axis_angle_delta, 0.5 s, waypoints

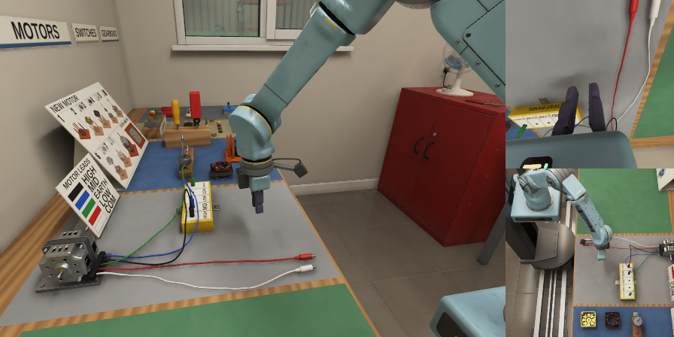R 433 -356 893, -5 3 -100, -8 100 3, 18. Camera 537 134 1231, -16 -88 -44, -98 18 1

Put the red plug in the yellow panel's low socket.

position: -6.5 8.7 -2.9; rotation: -0.10 0.99 -0.09 32.7
